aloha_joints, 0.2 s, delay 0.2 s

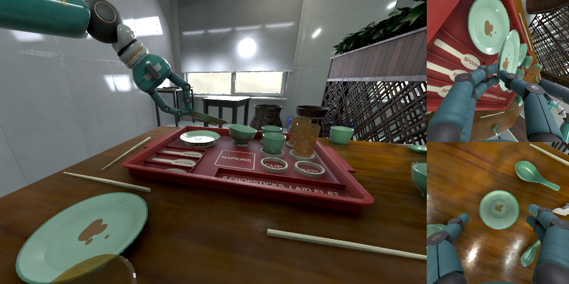R joints 79 100 -66 78 108 -63 76, 530 -573 853, 25 4 -97, 17 -98 0, 102, tips 0 -60 145, 12 59 146, -12 59 147. L joints 96 61 -66 89 -80 51 -19, 632 76 885, 28 -58 -76, 34 -68 65, 0, tips 0 9 145, 12 -5 145, -12 -4 146. Torso joints 391. Base. Head 0 21. Camera 190 0 955, 94 0 -35, 0 -100 0
[1.684, 1.066, -1.148, 1.551, -1.402, 0.882, -0.339, 0.00, 0.000, 0.009, 0.145, 0.012, -0.005, 0.145, -0.012, -0.004, 0.146, 1.373, 1.750, -1.159, 1.353, 1.880, -1.106, 1.335, 0.81, 0.000, -0.060, 0.145, 0.012, 0.059, 0.146, -0.012, 0.059, 0.147, 0.391, 0.000, 0.000, 0.000, -0.002, 0.359]

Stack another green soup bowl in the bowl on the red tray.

[1.689, 1.006, -1.186, 1.392, -1.483, 0.822, -0.234, 0.00, 0.000, -0.022, 0.124, 0.012, 0.017, 0.132, -0.012, 0.020, 0.132, 1.363, 1.746, -1.163, 1.354, 1.878, -1.091, 1.334, 0.81, 0.000, -0.061, 0.145, 0.012, 0.059, 0.146, -0.012, 0.059, 0.147, 0.391, 0.000, 0.000, 0.000, -0.003, 0.359]
